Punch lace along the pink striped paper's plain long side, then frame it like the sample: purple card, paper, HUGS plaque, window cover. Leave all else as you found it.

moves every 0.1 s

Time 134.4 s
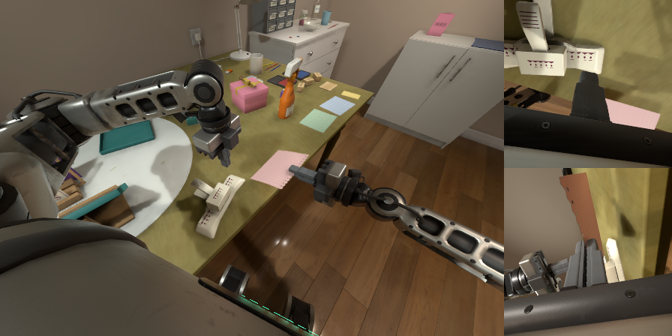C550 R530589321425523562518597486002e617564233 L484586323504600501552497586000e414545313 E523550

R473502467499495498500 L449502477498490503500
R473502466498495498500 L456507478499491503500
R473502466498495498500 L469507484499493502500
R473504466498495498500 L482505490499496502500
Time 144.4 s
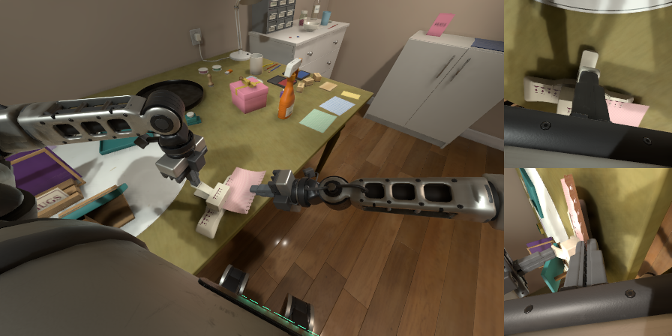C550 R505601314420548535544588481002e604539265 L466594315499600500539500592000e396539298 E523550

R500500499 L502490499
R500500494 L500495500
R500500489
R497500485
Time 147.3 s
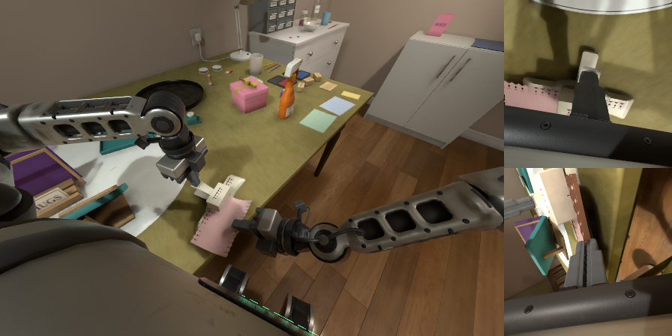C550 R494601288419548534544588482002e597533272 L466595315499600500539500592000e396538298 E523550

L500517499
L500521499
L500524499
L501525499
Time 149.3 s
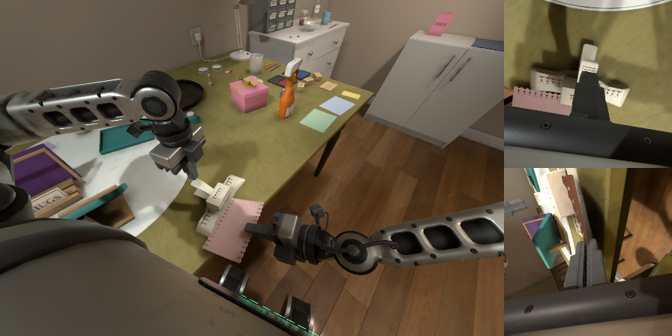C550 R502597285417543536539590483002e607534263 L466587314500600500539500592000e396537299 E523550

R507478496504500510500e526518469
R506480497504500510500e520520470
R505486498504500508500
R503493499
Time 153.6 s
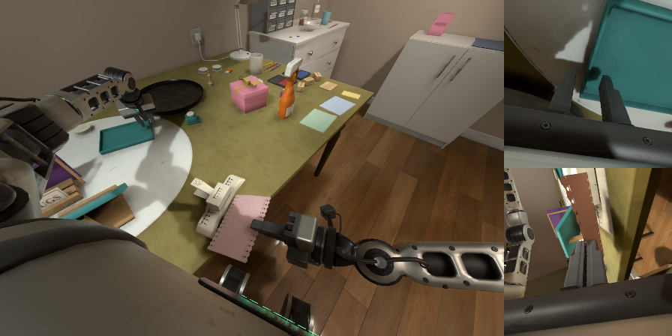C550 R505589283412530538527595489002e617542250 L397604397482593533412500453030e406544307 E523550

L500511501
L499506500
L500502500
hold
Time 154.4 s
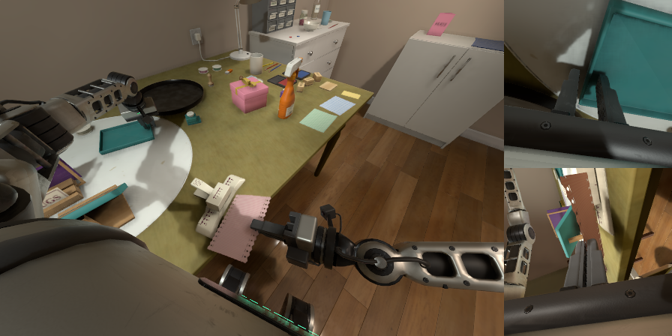C550 R505589283412530538527595489002e617542250 L397607397482593533412500453022e407545307 E523550

L500500500500500500496
hold
L500500500500500500496
hold
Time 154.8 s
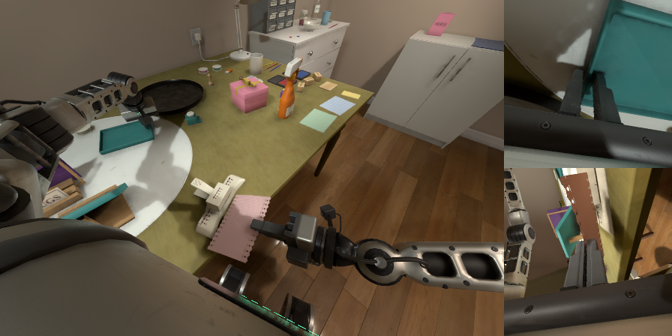C550 R505589283412530538527595489002e617542250 L397607397482593533412500453014e407545307 E523550

L500500500500500500496
hold
L500500500500500500497
hold
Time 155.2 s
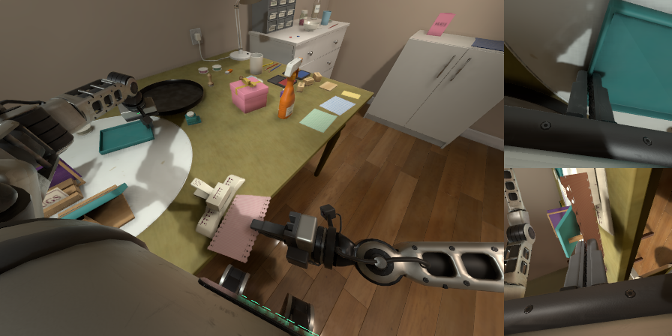C550 R505589283412530538527595489002e617542250 L397607397482593533412500453005e407545307 E523550

L500500500500500500497
hold
L501500500500499500500
L506500498500496500500
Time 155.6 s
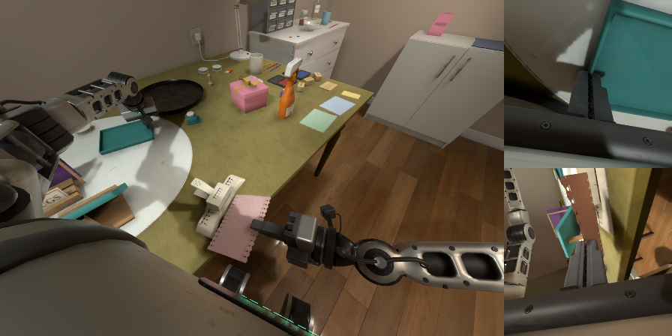C550 R505589283412530538527595489002e617542250 L397607397482593533412500452003e407545307 E523550

L514500495500493500500
L520500492500488500506
L523500490500485500500
L526500490500484500500
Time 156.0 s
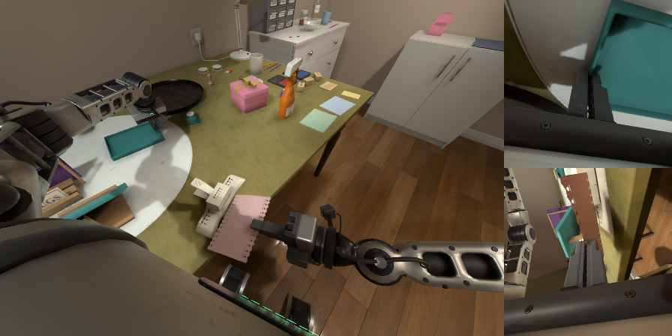C550 R505589283412530538527595489002e617542250 L406607393476593529423500436004e406546307 E523550

L526500490500484500500e506500506
L527500491500484500500
L526500491500485500506
L522500492500487500500
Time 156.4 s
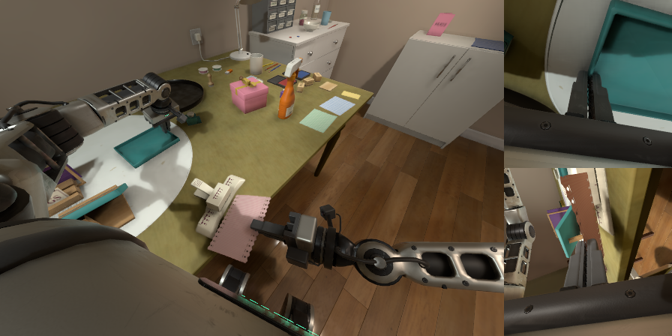C550 R505589283412530538527595489002e617543249 L417607389470592523438500421004e409547309 E523550

L516500494499491500526
L509500496499495500500
hold
hold
L499499500
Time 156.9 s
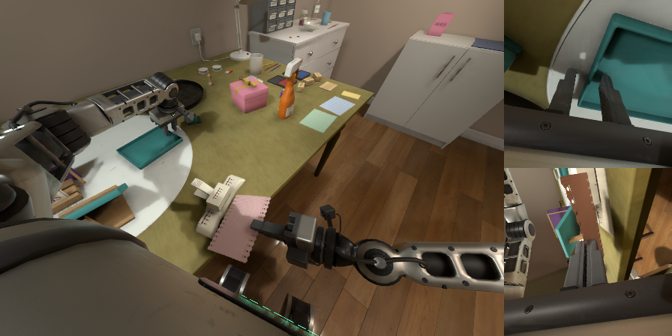C550 R505589283412530538527595489002e617543249 L421607387468593520446499416030e411548310 E523550

L499492500
L500484500
L500480500
L500482500
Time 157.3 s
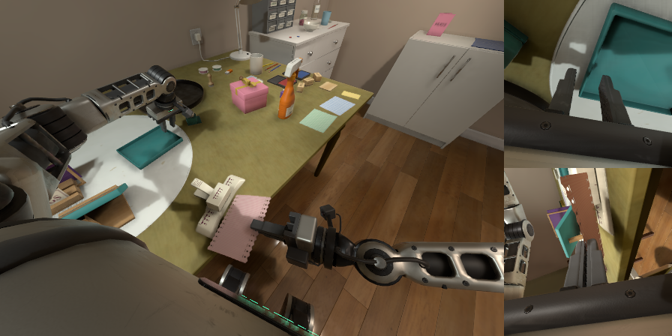C550 R505589283412530538527595489002e617543249 L421602387468593520446499416030e410546310 E523550

L500489500
hold
hold
hold
E508497
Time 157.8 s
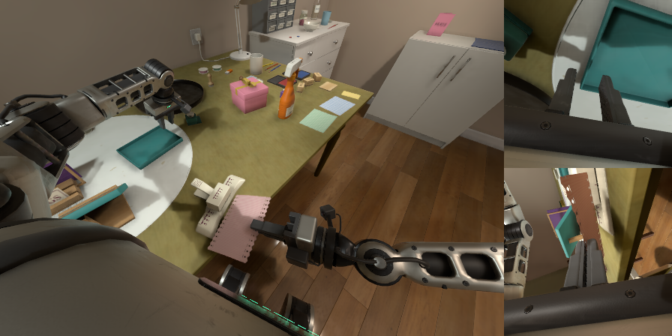C550 R505589283412530538527595489002e617543249 L421599387468593520446499416030e410545310 E523550

E529491
E561482
E594472
E620464
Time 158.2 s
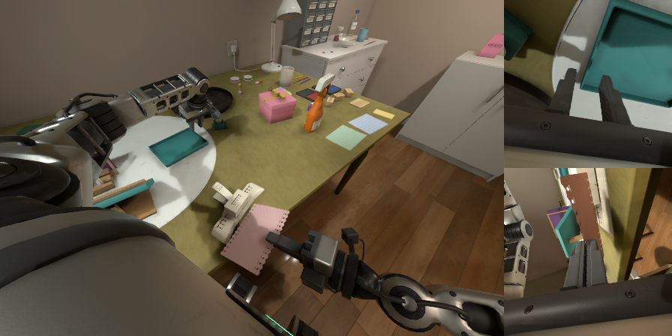C547 R513590282419530551525595484002e619544231 L447600398471593525433499425030e424546323 E532547

E634460
E633460
E619464
E593472
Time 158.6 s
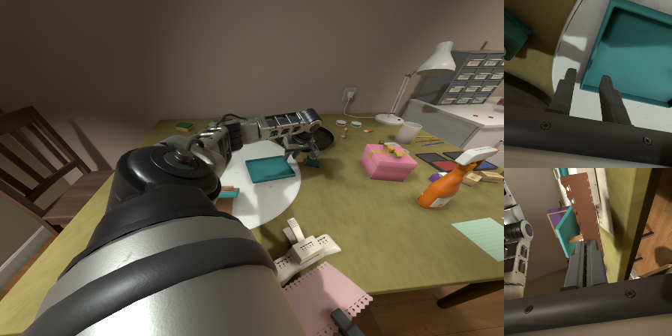C536 R543595264465530589511595473002e599548161 L557604397491593537402499479030e495551350 E568537

E557483
hold
hold
hold
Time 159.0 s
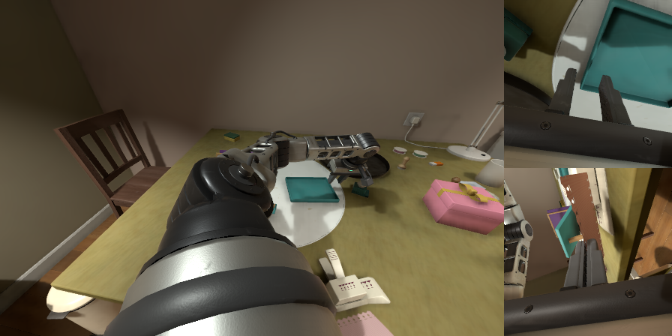C533 R550596255483530594506595471002e584549143 L590605382499593538400499498030e519552348 E579533

hold
hold
hold
L494496504499497500500
L485492508498493500500
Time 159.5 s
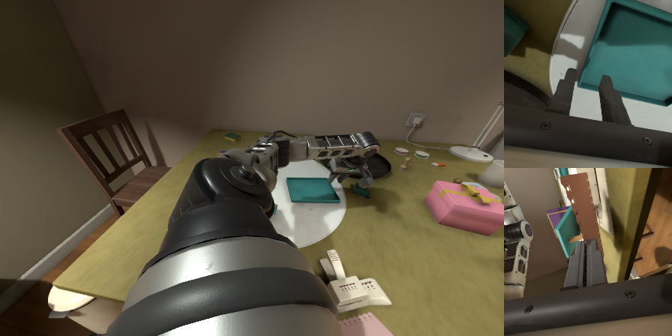C533 R550596255483530594506595471002e584549143 L589605383498593537400499497030e519552349 E579533

L471486515497488500500
L459481520496483500500
L451476522495480500500
L447474521494478500492
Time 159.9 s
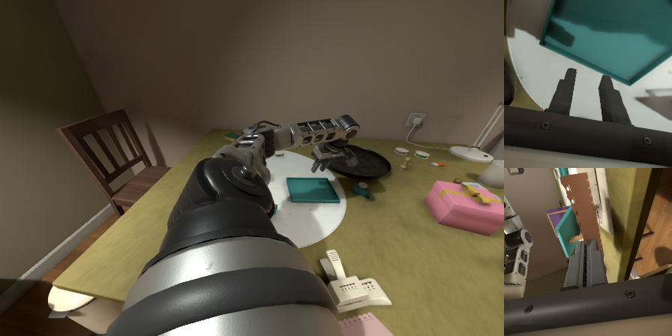C533 R550596255483530594506595471002e584549143 L570595392489595529405498470030e509547352 E579533

L444474520494476500500
L442475518495476501500
L441477515495476501500
L441478513495476501500
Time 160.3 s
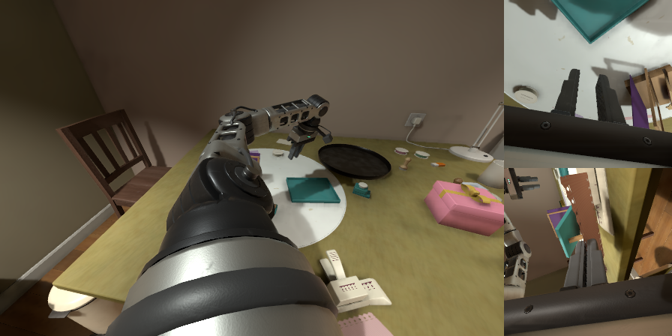C533 R550596255483530594506595471002e584549143 L544584400480597515422494437022e495538355 E579533

L440479511496475501500
L439481510496474501500
L438485508496474502500e471481495
L438489507496475502500
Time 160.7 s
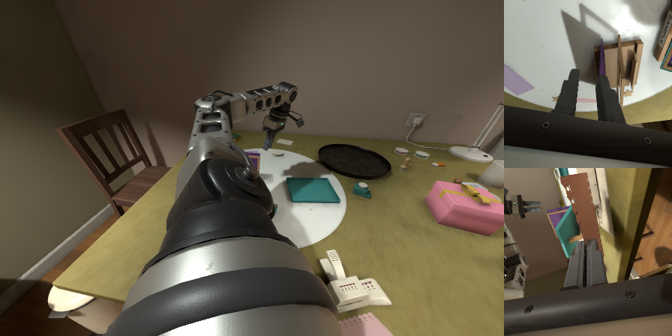C533 R550596255483530594506595471002e584549143 L517577404475597501452488413022e482529353 E579533

L440494506496476502500
L446497505497478503500
L461499503498483502500
L476500502498490502500
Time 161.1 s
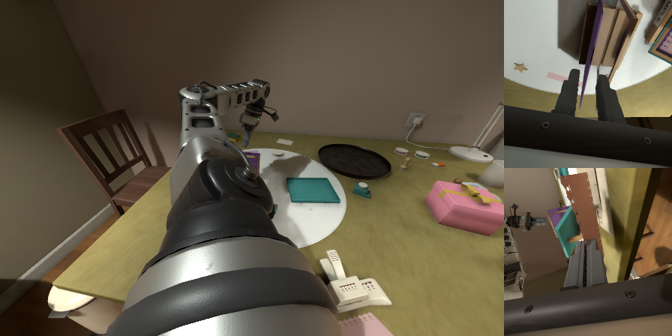C533 R550596255483530594506595471002e584549143 L497575406474596489480483403022e474524351 E579533

L489501501499495501500
hold
hold
L501499500
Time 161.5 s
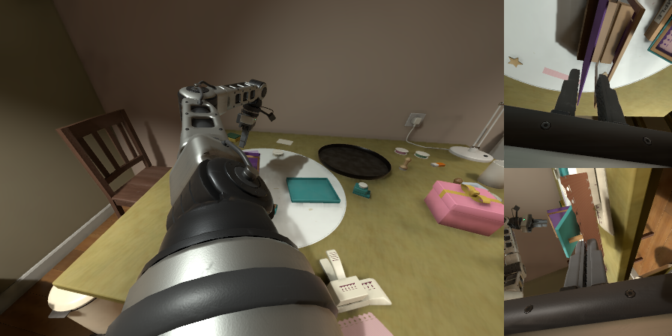C533 R550596255483530594506595471002e584549143 L495576406474596488483483403022e473523351 E579533

L501500500
L500506499
L500512498
L499515497
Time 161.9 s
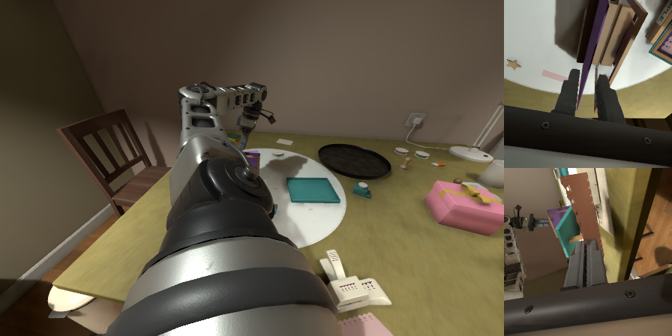C533 R550596255483530594506595471002e584549143 L495579406474596488483483403022e473523350 E579533

L500517497
L500517497
L500514498500500500497
L500507499
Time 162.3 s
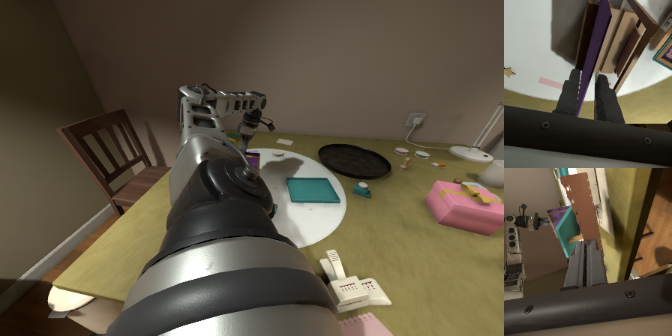C533 R550596255483530594506595471002e584549143 L495585404473596488483483403019e472524350 E579533

L500502500500500500497
L500500500500500500497
L500500500500500500497
L500500500500500500497
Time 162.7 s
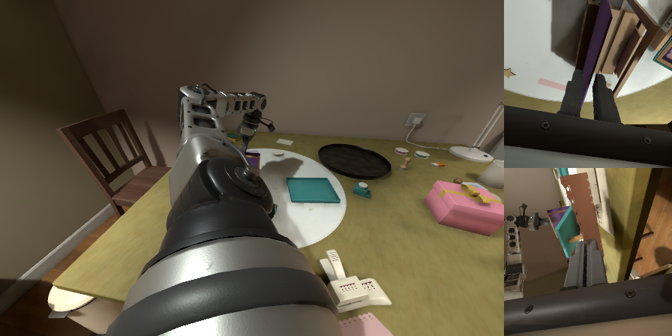C533 R550596255483530594506595471002e584549143 L495586404473596488483483403013e472524350 E579533

L500500500500500500497
L500500500500500500497
L500500500500500500497
hold
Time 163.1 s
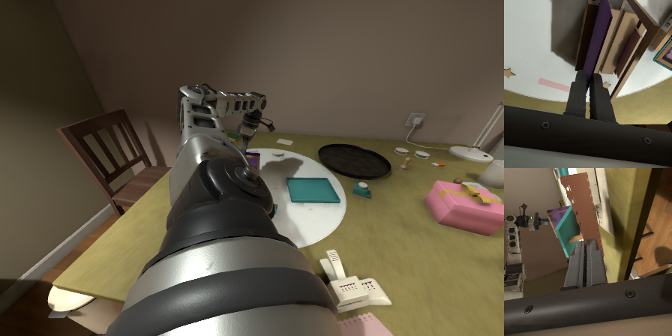C533 R550596255483530594506595471002e584549143 L495586404473596488483483403007e472524350 E579533

L500500500500500500497
hold
L500499500
L500493501
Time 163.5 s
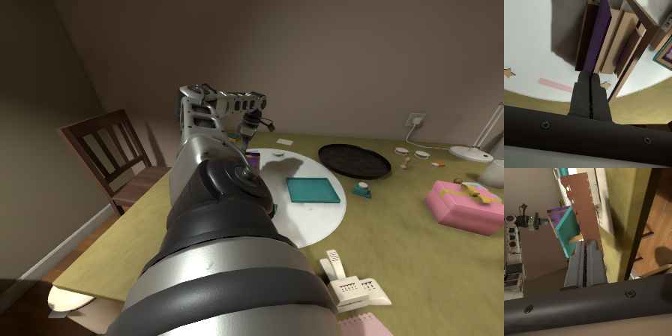C533 R550596255483530594506595471002e584549143 L495586404473596488483483403001e472524350 E579533

L500486502
L501482503
L502480504500502500500
L506482506502509503500
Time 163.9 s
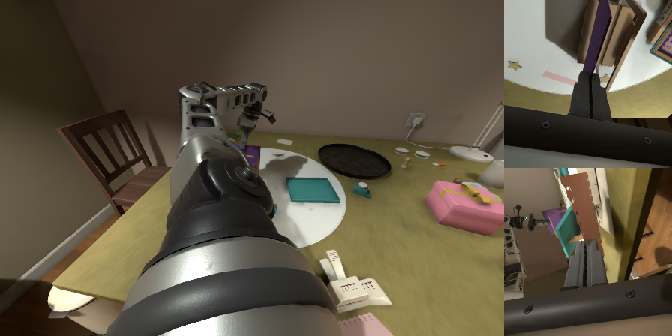C533 R550596255483530594506595471002e584549143 L496577406473596489480483403001e473523350 E579533

L512486508505518507500
L518490509507525509500
L521492509507529510500
L523493508506531510500
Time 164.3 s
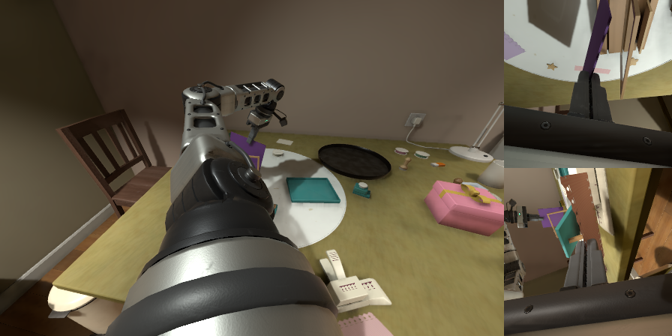C533 R550596255483530594506595471002e584549143 L504573410460591512446487417001e476524351 E579533

L525493507505532510500
L525493505504533510500
L526494502503533510500
L526495499501532510500
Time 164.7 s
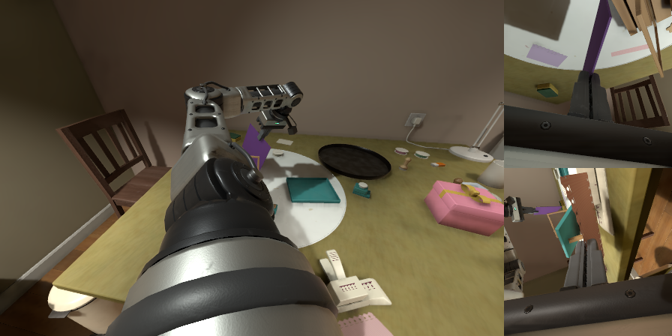C533 R550596255483530594506595471002e584549143 L515570411459583537415480452001e477524352 E579533

L527497497500531511500
L527498494500531511500
L527500491499532512500
L527501489499531513500
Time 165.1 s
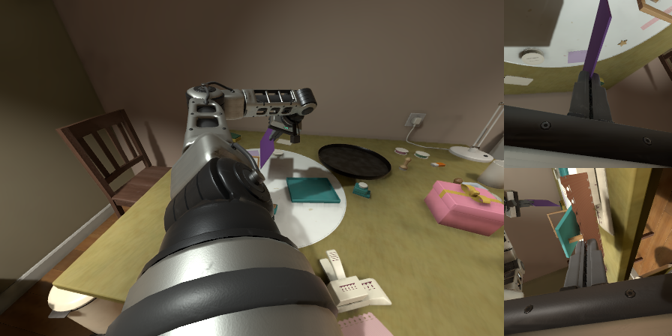C533 R550596255483530594506595471002e584549143 L526569409466577553407466491001e478524352 E579533

L527504486499531513500
L527507483500531514500
L526508481501530515500
L527512478502529516500
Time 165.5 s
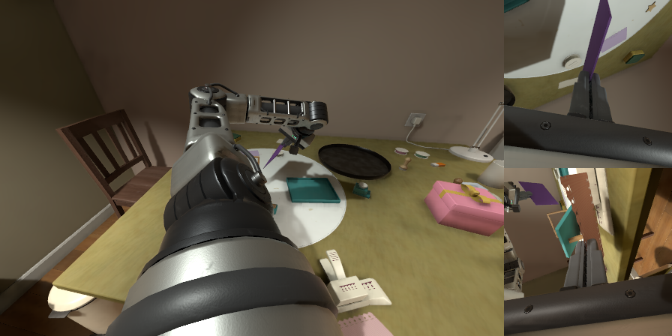C533 R550596255483530594506595471002e584549143 L539572400480570568426444536001e479524352 E579533

L527515476504529516500
L527519473505529515500
L527522470507529515500
L528525467509529514500
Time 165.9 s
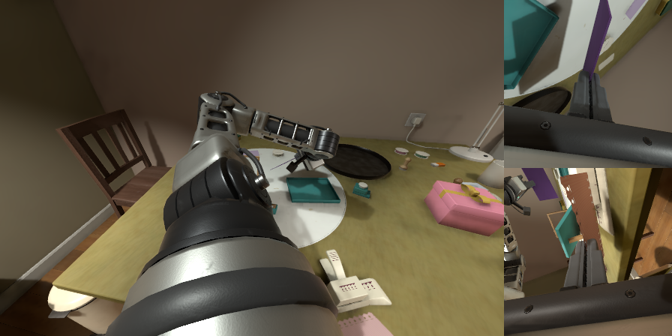C533 R550596255483530594506595471002e584549143 L549580390495562579457428554001e482528353 E579533

L529529465511529513500
L528530465512527511500
L525528467511523509500
L518521475509517507500
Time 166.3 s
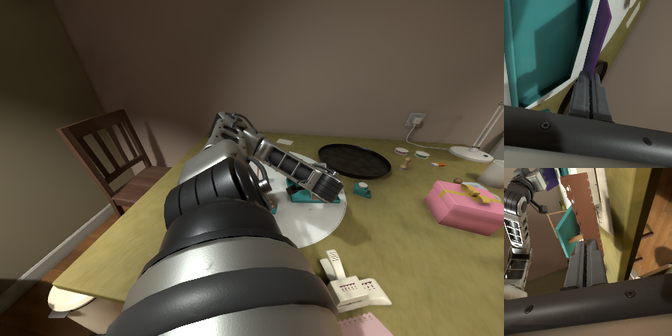C533 R550596255483530594506595471002e584549143 L561593374519549585493414551001e489540354 E579533

L511513485506511504500
L505506493
hold
L500500500500500500500
hold
L500501501
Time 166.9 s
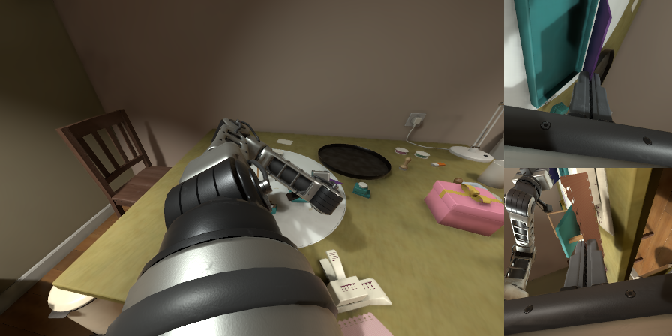C533 R550596255483530594506595471002e584549143 L564596370526545586501411546001e491544354 E579533

L500505502
L500509504
L500511505501500500500
L500511505502500500500
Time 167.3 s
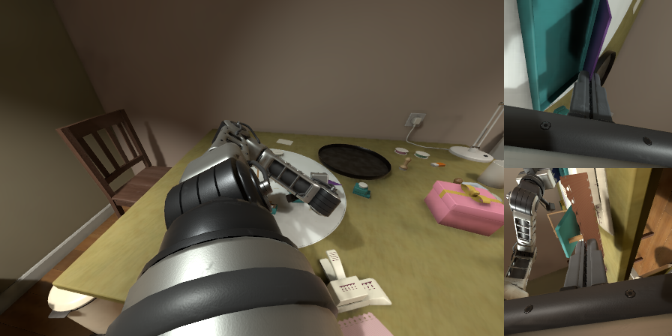C533 R550596255483530594506595471002e584549143 L564599372526544586501411546001e491545354 E579533

L500509503502500500500
L500506503502500500523
L500504501
hold
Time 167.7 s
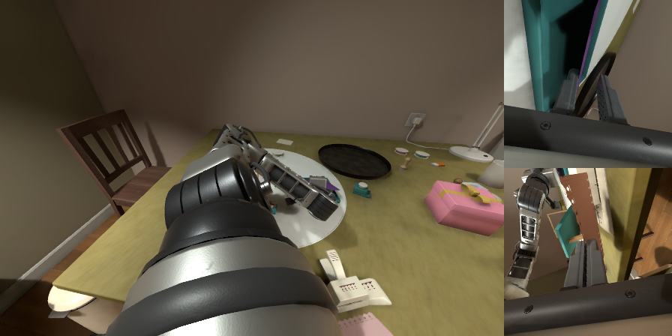C533 R550596255483530594506595471002e584549143 L564603373526542587501410543024e492548353 E579533

hold
L500500500499500500500
L500501500496500500500
L500503499491500500500
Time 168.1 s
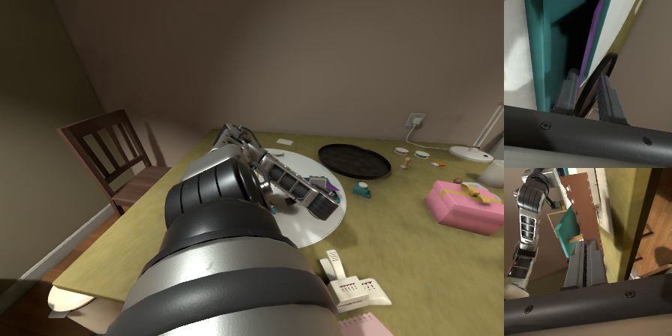C533 R550596255483530594506595471002e584549143 L564603373526545586501411546024e491547353 E579533

L500507498482500501500
L500510497475500501500
L500511495472500501500
L500510494474500500500
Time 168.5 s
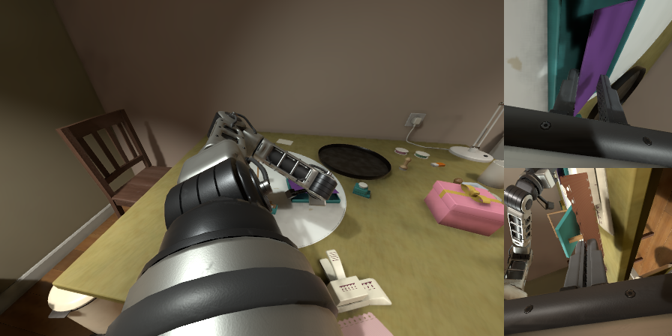C533 R550596255483530594506595471002e584549143 L564606372525567570502427569024e488538354 E579533

L500506493482500500500
L500503493490500500500
L500499492495500500500
L499496491
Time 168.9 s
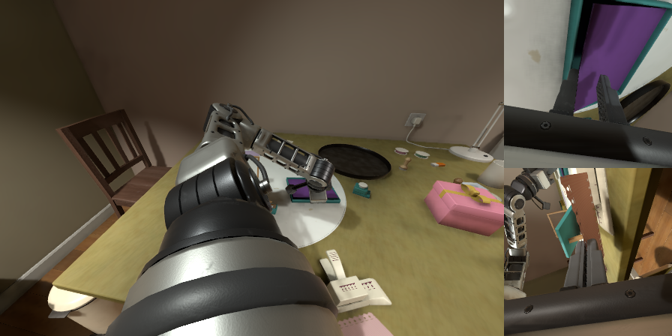C533 R550596255483530594506595471002e584549143 L564609369525582552502446584024e486534354 E579533

L499492490
L500490491
L500493495
hold
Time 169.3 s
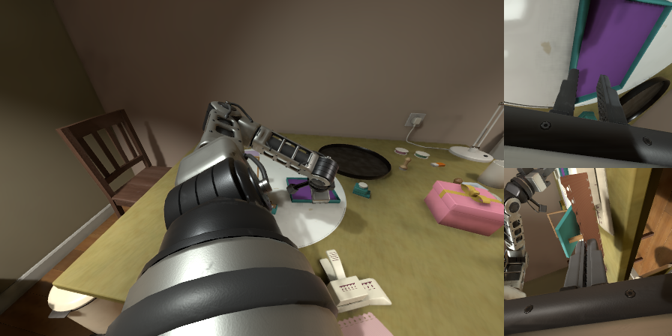C533 R550596255483530594506595471002e584549143 L564605365525582552502446584024e486533354 E579533

hold
R501492501 L502493499501501500500
R503482501501499500500 L505482497
R506467503501497499500 L509467493503502501500
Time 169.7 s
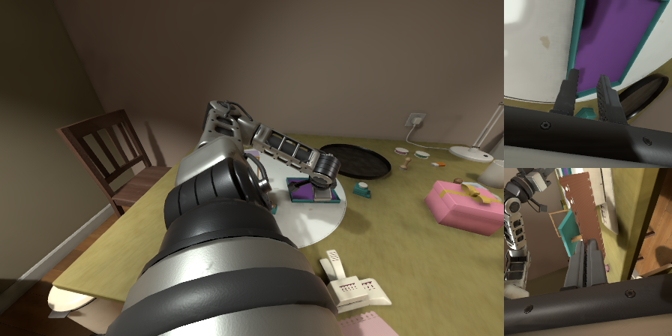C533 R550594255483530594506596471002e584547142 L565603364525582552503446584024e486532354 E579533

R508453505501496499500 L514456489504503502500
R508448509500494499500 L519454482504504501500
R507450512499494499500 L520459476503504500500
R506463511499495500500 L516471479502503500500e521518501
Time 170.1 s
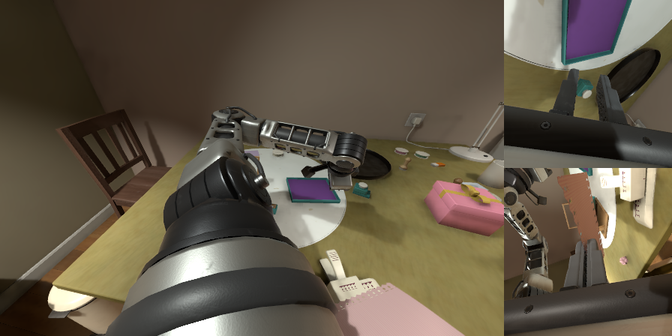C533 R554571259476530592510595472002e586529143 L572582356527579555508441580024e491539354 E579533

R503478508500496500500 L511484486502502500500e517512500
R501490504 L506493493e509506500
hold
hold
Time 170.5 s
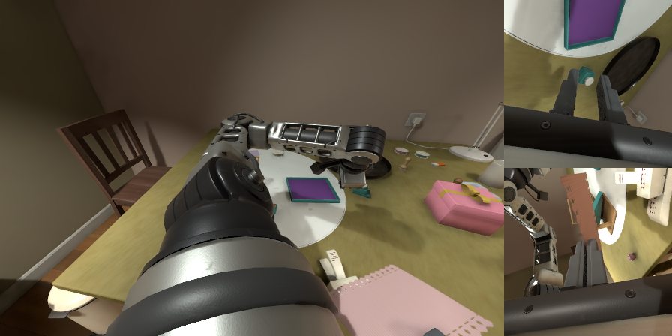C533 R554565261472530591510595472002e586526144 L575578352528578556510440579024e496542354 E579533

R501500500
hold
hold
hold
B500500503
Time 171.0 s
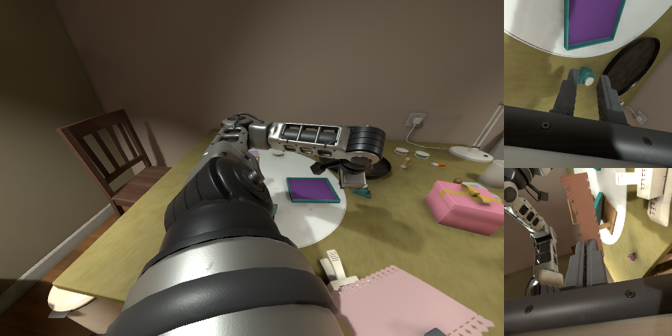C533 R555565261472530591510595472002e586526144 L575578352528578556510440579024e496542354 E579533

B500500508
B500500513
B500500518
B500500524
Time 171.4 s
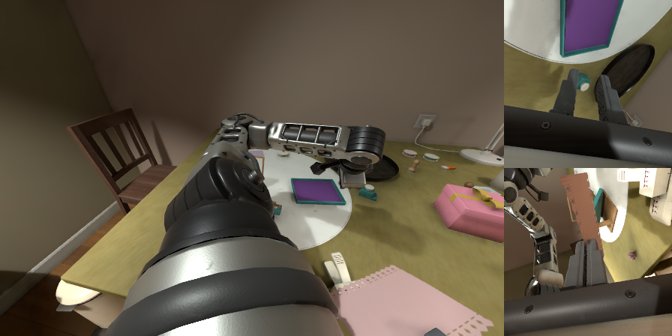C533 R555565261472530591510595472002e586526145 L575578352528578556510440579024e495542354 E579533

B500500530
L499500501 B500500534
B500500539
B500500544
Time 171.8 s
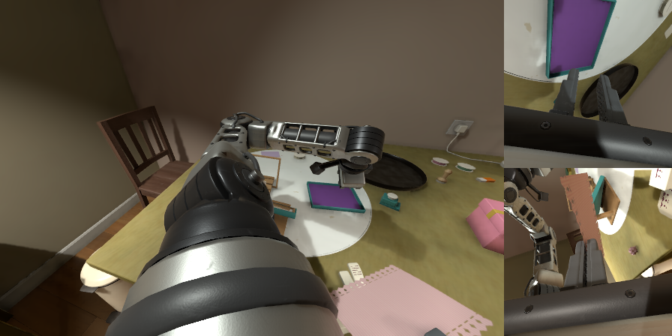C533 R555565261472530591510595472002e586526144 L575578353528578556510440579024e495541354 E579533

B500500549
B500500553
R499500500 B500500557
B500500561
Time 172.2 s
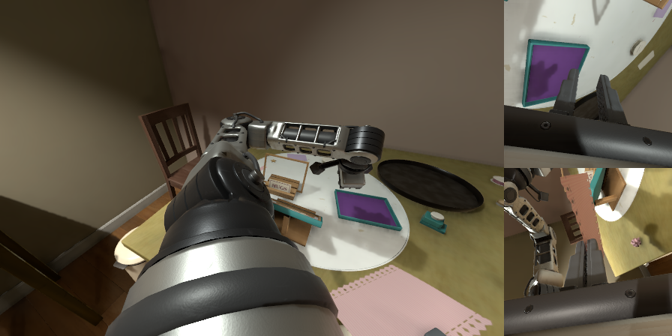C533 R555565261472530591510595472002e586526144 L575578353528578556510440579024e495541354 E579533

B500500564
B500500568
B500500571
R500500501 L499500501 B500500574
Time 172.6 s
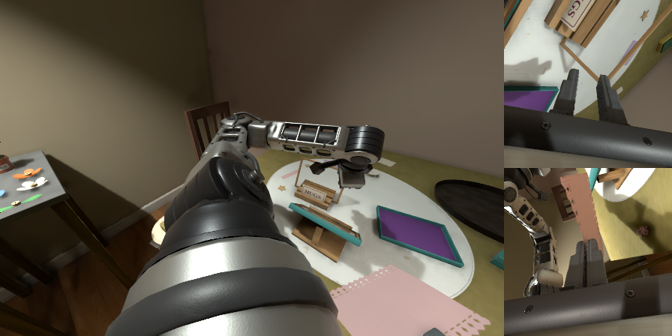C533 R554565261472530591510595472002e586526144 L575578353528578556510440579024e495541354 E579533

B500500576
B500500579
B500500581
L500499500500499500500 B500500582
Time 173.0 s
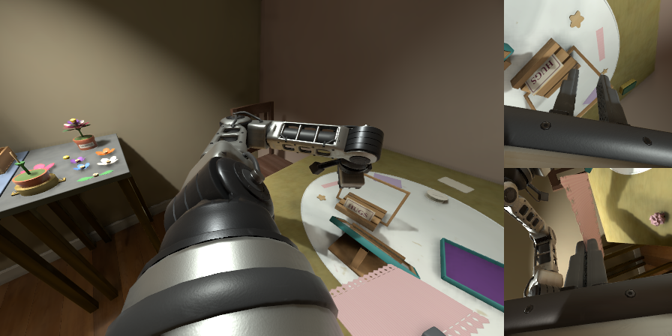C533 R554565261472530591510595472002e588526147 L575578353528578556510440579024e491541354 E579533

B500500583
L500500500 B500500584
B500500585
B500500585
